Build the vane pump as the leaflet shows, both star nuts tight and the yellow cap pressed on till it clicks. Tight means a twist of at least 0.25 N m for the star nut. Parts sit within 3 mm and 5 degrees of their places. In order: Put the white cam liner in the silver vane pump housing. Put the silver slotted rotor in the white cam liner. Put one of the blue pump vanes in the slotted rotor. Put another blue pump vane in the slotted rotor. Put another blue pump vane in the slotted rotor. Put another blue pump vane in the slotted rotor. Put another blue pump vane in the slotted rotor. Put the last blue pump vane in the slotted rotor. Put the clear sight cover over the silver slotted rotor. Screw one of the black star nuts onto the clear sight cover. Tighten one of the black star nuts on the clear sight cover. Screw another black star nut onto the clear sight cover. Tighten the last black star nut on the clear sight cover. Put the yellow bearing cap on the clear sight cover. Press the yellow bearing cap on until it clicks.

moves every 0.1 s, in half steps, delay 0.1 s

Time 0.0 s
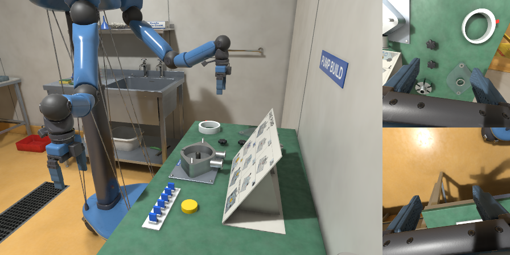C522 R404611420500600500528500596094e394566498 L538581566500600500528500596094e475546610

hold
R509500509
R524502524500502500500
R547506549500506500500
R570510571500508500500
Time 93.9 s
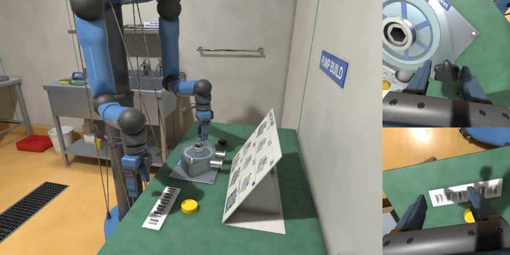C522 R455623422500600500529500596075e415572490 L512623521500600500469500595054e473574590

L500500500500388500500
L500500500499394499460
L500500500499430499460
L500498500500468500460
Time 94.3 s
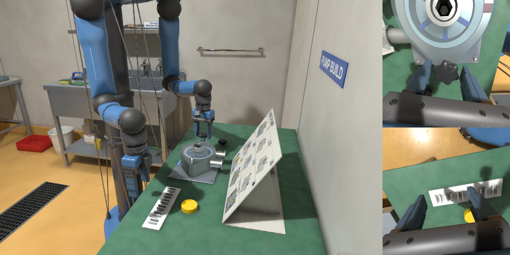C522 R455623422500600500529500596075e415572490 L512623521500600500406500534054e473574590

hold
L500500500500498500500
L499500501500500500460
L499500501500500500490
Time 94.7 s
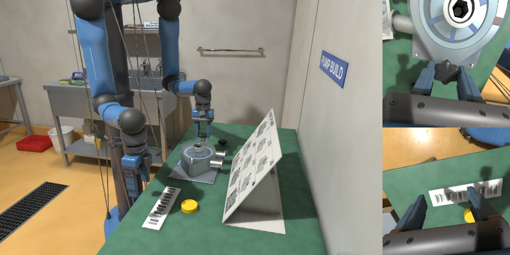C522 R455623422500600500529500596075e415572490 L512623521500600500404500527041e473574590

L499500501500500500490
L500500500500500500490
hold
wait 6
L499500501500548500500
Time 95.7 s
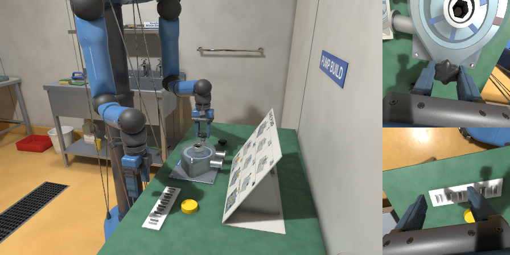C522 R455623422500600500529500596075e415572490 L512623521500600500404500526041e473574590

L499500501500598500500
L500500500500612500500
L500500500500612500500
L500500500500614500500
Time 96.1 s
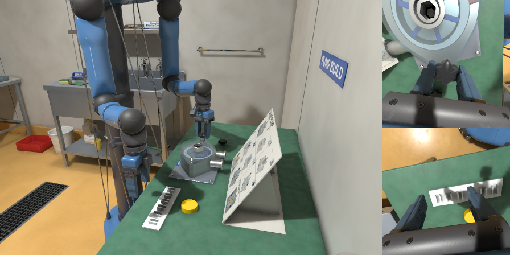C522 R455623422500600500529500596075e415572490 L512623521500600500442500582041e473574590

L500500500500614500500
L500500500500614500500
L500500500500614500500
L501500499501614499500
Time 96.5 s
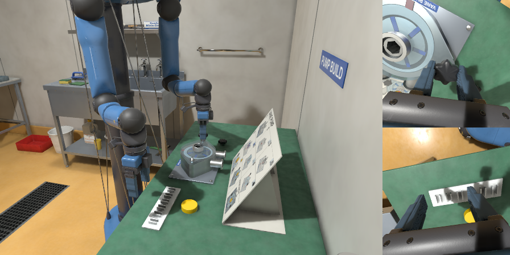C522 R455623422500600500528500596075e415572490 L512623521500600500515500599041e473574591

L501500499501614499500
L501500499500614500500
L500500497500614500500
L500500497501614499500
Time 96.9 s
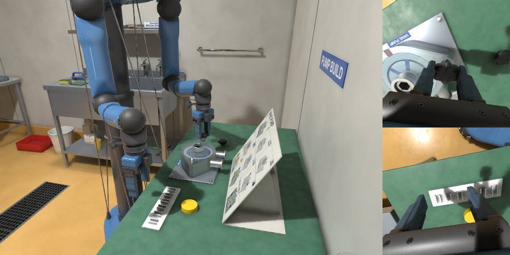C522 R455623422500600500528500596075e415572490 L512623521500600500585500552041e473574590

L500500497500614500500
L500500497499614499500
L499500499499612499500
L499500499500614500500
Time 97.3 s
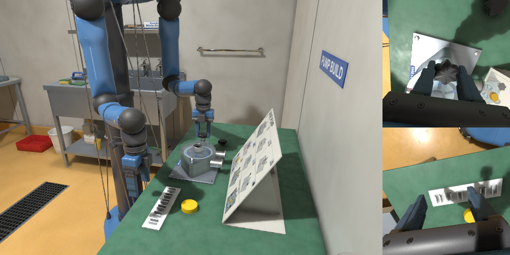C522 R455623422500600500528500596075e415572490 L512623521500600500595500468041e473574590

L499500499500614500500
L497500497500614500500
L497500497500614500500
L499500499500614500500
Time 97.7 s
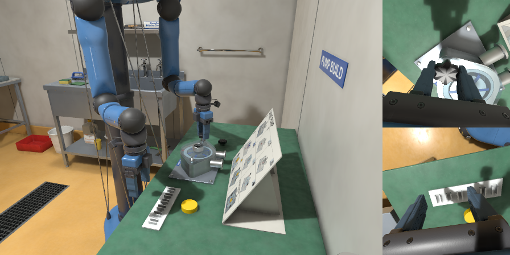C522 R455623422500600500529500596075e415572490 L512623521500600500536500407041e473574590

L499500499500614500500
L497500500500614500500
L497500500500606500513
L497500500500572500500
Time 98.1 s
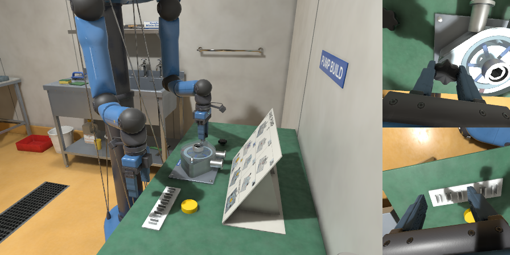C522 R455623422500600500529500596075e415572490 L512623521500600500452500412041e473574590

L497500500500534500500
hold
L500500500
L500500500500500500500
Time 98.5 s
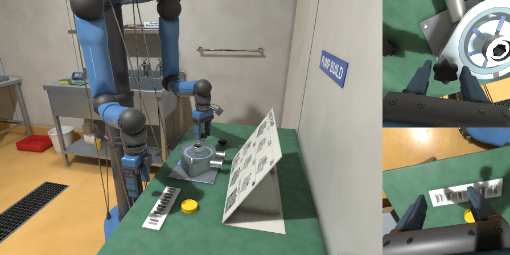C522 R455623422500600500529500596075e415572490 L512623521500600500425500434054e473574590

hold
hold
hold
L500500500500452500500
L500500500500404500500
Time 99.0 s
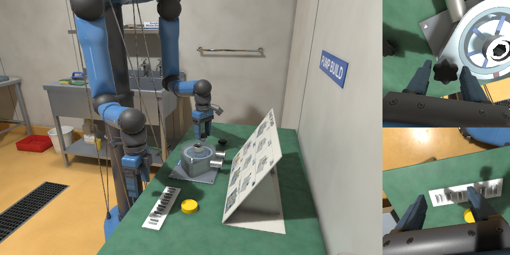C522 R455623422500600500529500596075e415572490 L512623521500600500425500434054e473574591

L500500500500388500500
L500500500500388500500
L500498500500388500500
L500498500500388500500
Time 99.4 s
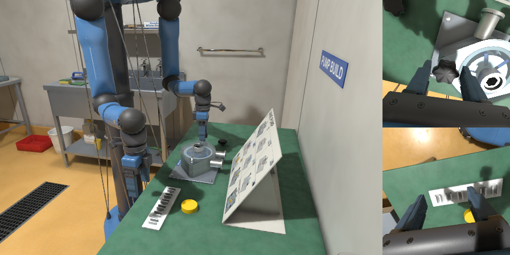C522 R455623422500600500529500596075e415572490 L512624521500600500505500400054e473574590

L500500500500388500500
L500500500500388500500
L500500500500388500500
L500500500500386500500
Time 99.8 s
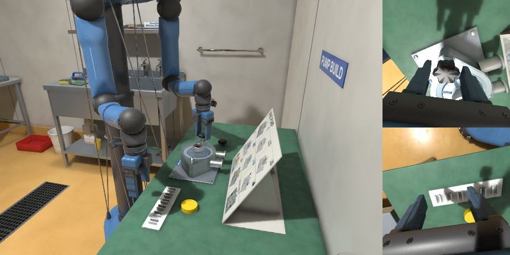C522 R455623422500600500529500596075e415572490 L512624521500600500579500439054e473574590

L500500500500386500500
L500498500500388500500
L499498501500388500500
L499500501499388499500
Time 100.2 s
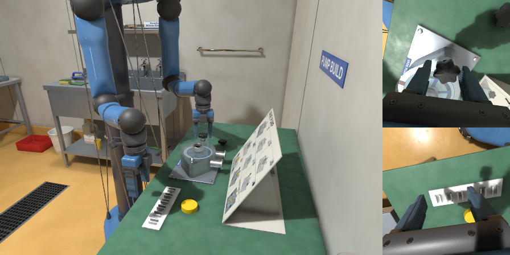C522 R455623422500600500529500596075e415572490 L512624521500600500599500510054e473574590

L500500500499388499500
L500500500499388501500
L500500500499388501500
L500500500500388500500
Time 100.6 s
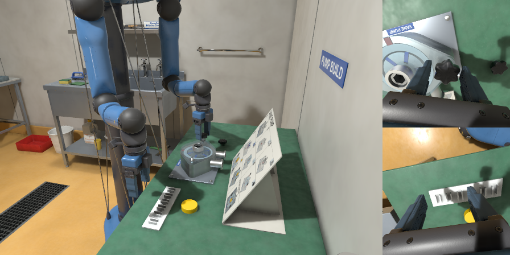C522 R455623422500600500529500596075e415572490 L512623521500600500557500582054e473574590

L500500500500388500500
L500498500500388500500
L500498500500388500500
L500500500500388500500
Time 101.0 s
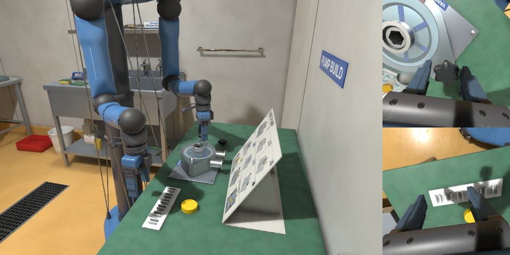C522 R455623422500600500529500596075e415572490 L512624521500600500475500597054e473574590

L500500500500388500500
L500500500500394500460
L500500500499430499460
L499500501499468499460
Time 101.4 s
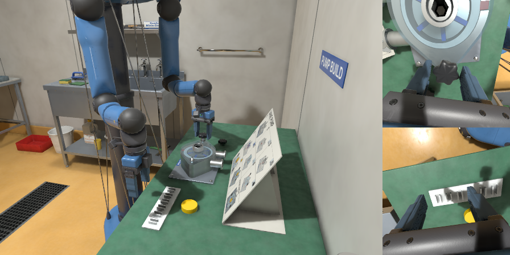C522 R455623422500600500529500596075e415572490 L512624521500600500411500545054e473574590

L499498501500490500460
L499498501500498500490
L499498501500500500490
L499498501500500500490
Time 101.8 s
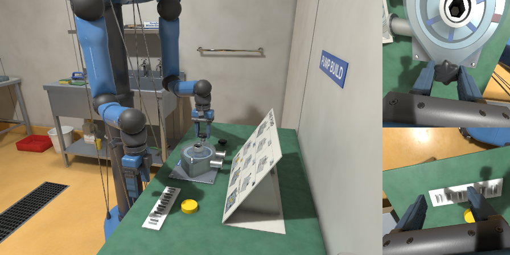C522 R455623422500600500529500596075e415572490 L512624521500600500405500532043e473574591

hold
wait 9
L499498501500548500500
L499498501500596500500
L499498501500612500500
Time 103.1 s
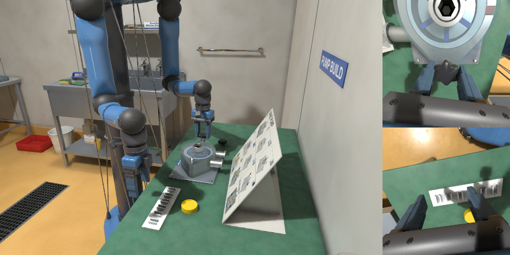C522 R455623422500600500528500596075e415572490 L512624521501600500416501555043e473574591

L500498500500612500500
L500498500500612500500
L500498500500612500500
L500498500500614500500
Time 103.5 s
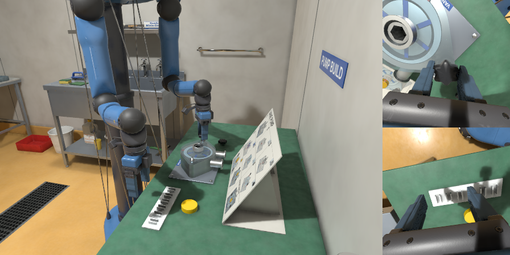C522 R455623422500600500528500596075e415572490 L512624521500600499497501600043e473574591

L501498499501612499500
L501498499501612499500
L501498499501612499500
L501498499501612499500
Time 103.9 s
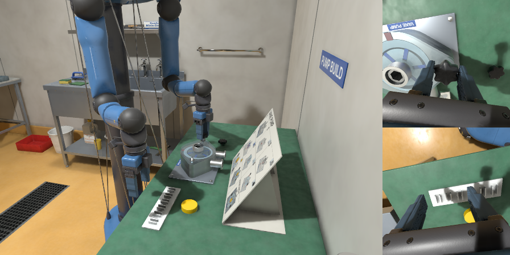C522 R455623422500600500528500596075e415572490 L512624521500600500567500575043e473574591

L500498497501612499500
L500498497501614499500
L500498497499614499500
L500498497499612499500
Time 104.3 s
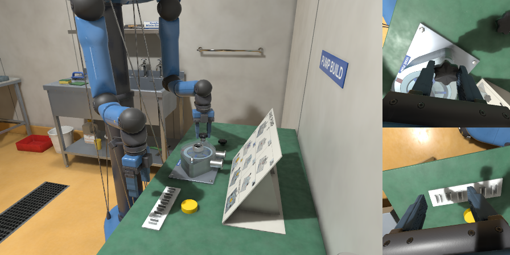C522 R455623422500600500528500596075e415572490 L512624521500600500600500497043e473574590

L500498497499612499500
L498498496499614499500
L497498497499614499500
L497498497499612499500
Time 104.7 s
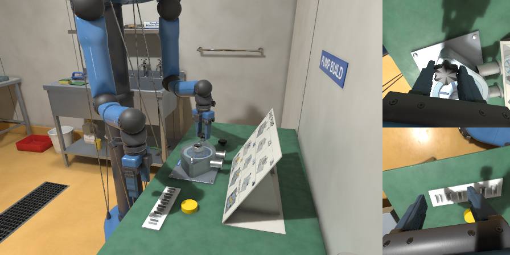C522 R455623422500600500528500596075e415572490 L512624521500600500563500422043e473574590

L497498497500612500500
L497498497500614500500
L496498499499612499500
L496498499500612500500
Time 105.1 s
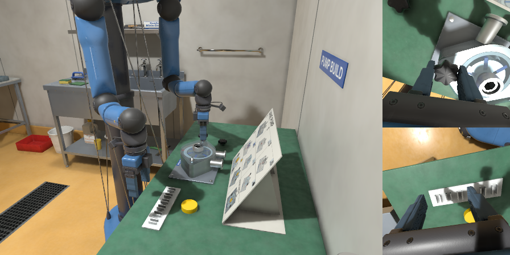C522 R455623422500600500528500596075e415572490 L512624521500600500482500402043e473574590

L497498500500606500511
L497498500500572500500
L497498500500532500500
L497498500500510500500
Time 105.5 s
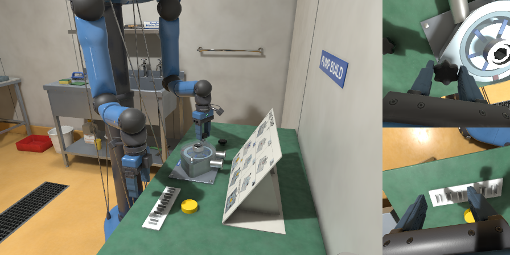C522 R455623422500600500529500596075e415572490 L512624521500600500427500432052e473574590

hold
hold
hold
hold
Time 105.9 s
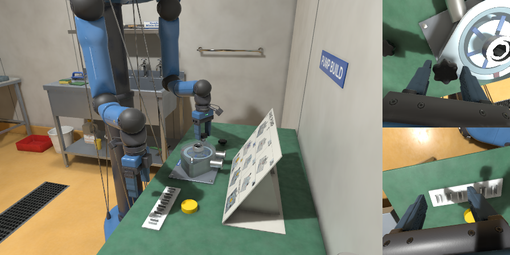C522 R455623422500600500529500596075e415572490 L512624521501600500425500434054e473574590

hold
L500500500500452500500
L500500500500404500500
L500500500500390500500
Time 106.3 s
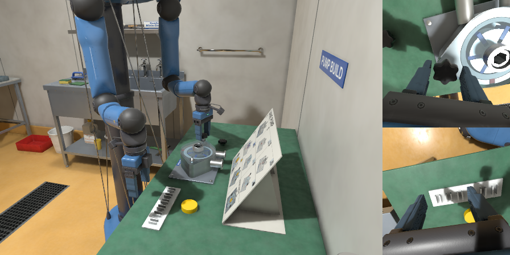C522 R455623422500600500529500596075e415572490 L512624521500600500444500417054e473574590

L500500500499388501500
L500500500499388501500
L499498501500388500500
L499498501500388500500
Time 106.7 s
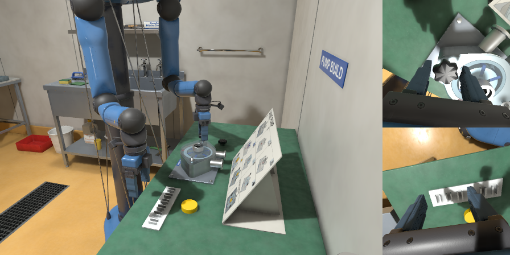C522 R455623422500600500529500596075e415572490 L512624521500600500526500404054e473574590

L500500500500388500500
L500500500500386500500
L500500500500388500500
L500500500500388500500
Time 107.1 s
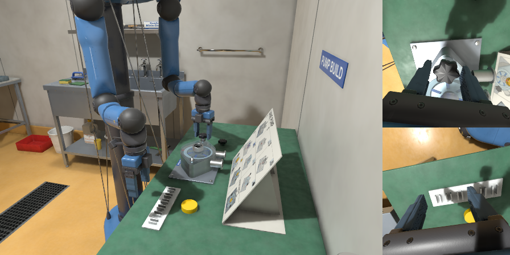C522 R455623422500600500529500596075e415572490 L512624521500600500591500458054e473574591

L500500500500388500500
L500498500500388500500
L500498500500388500500
L500500500500388500500
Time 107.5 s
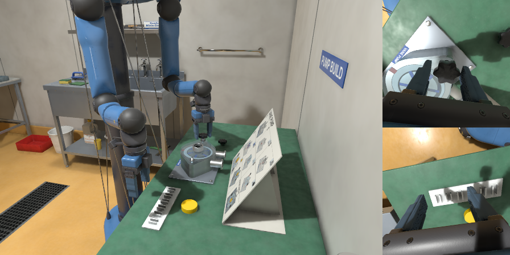C522 R455623422500600500529500596075e415572490 L512624521500600500591500541054e473574590

L500500500499388501500
L500500500499388501500
L500500500500386500500
L500500500500388500500
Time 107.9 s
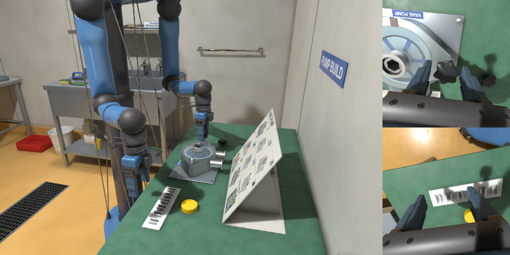C522 R455623422500600500529500596075e415572490 L512624521500600500528500596054e473574590

L499498501500388500500
L499498501500388500500
L500500500500388500500
L500500500500388500500
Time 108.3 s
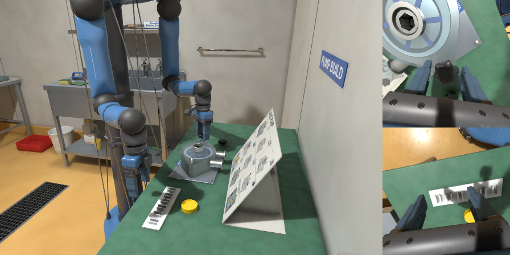C522 R455623422500600500529500596075e415572490 L512624521500600500436500577054e473574590

L500500500500394500460
L500500500499430499460
L500500500499468499460
L500498500500490500500
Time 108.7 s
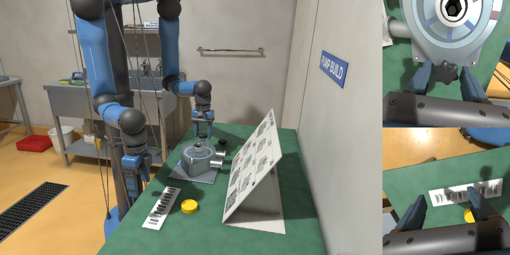C522 R455623422500600500529500596075e415572490 L512624521500600500406500534054e473574590

L500498500500498500460
L499498501500500500490
L499498501501500501490
L499498501500500500490
hold
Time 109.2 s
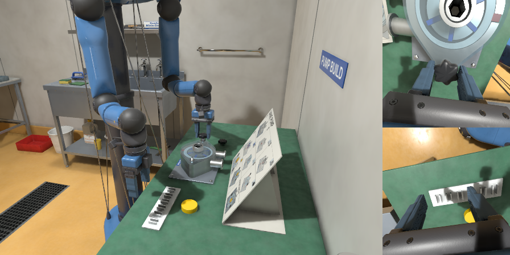C522 R455623422500600500529500596075e415572490 L512624521500600500405501532043e473574591

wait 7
L500500500500548500500
L499500501500596500500
L500500500500612500500
L500500500500612500500
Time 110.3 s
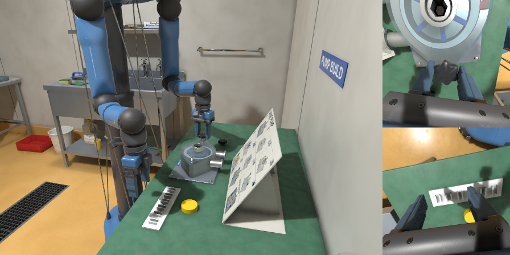C522 R455623422500600500528500596075e415572490 L512624521500600500422500563043e473574591

L500500500500612500500
L500500500501612499500
L500500500501612499500
L500500500501612499500
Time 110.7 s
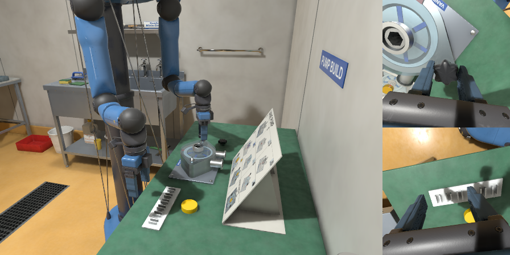C522 R455623422500600500528500596075e415572490 L512624521500600499497501600043e473574591

L501500499501612499500
L501500499501614499500
L501500499501614499500
L500500497501612499500
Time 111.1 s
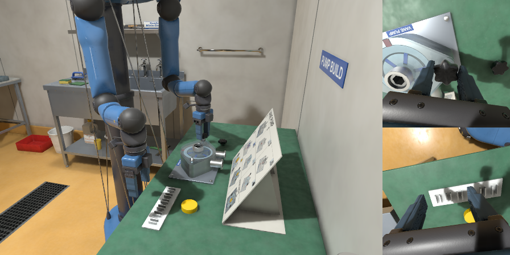C522 R455623422500600500528500596075e415572490 L512624521500600500575501567043e473574591

L500500497501612499500
L500500497500612497500
L500500497499612499500
L500500497499614499500
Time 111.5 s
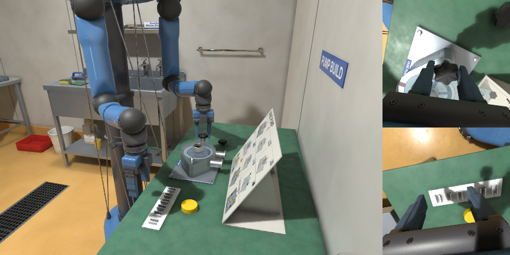C522 R455623422500600500528500596075e415572490 L512624521500600500599500487043e473574590

L499500499499614499500
L497500497499612499500
L497500497499612499500
L497500497499612499500
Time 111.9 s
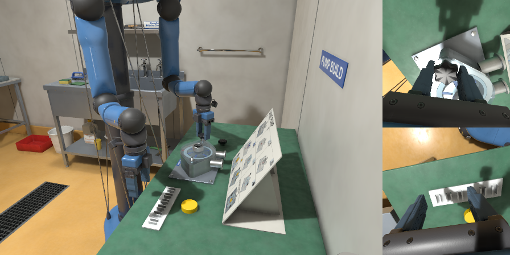C522 R455623422500600500529500596075e415572490 L512624521500600500555500416043e473574590

L497500497499614499500
L499500499499614499500
L497500500500612500500
L497500500500606500511
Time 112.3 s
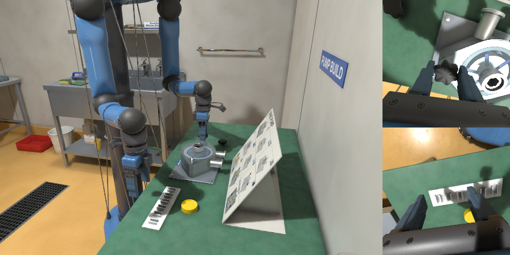C522 R455623422500600500529500596075e415572490 L512624521500600500471500404043e473574590

L497500500500570500500
L497498500500532500500
hold
L500500500500502500500
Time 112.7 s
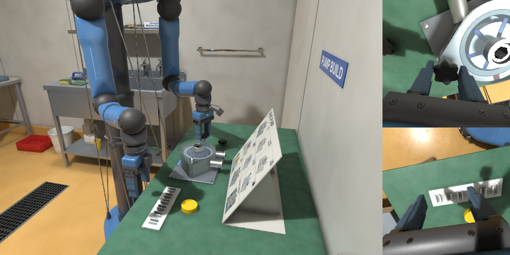C522 R455623422500600500529500596075e415572490 L512624521500600500425500434054e473574590

L500500500
hold
hold
hold
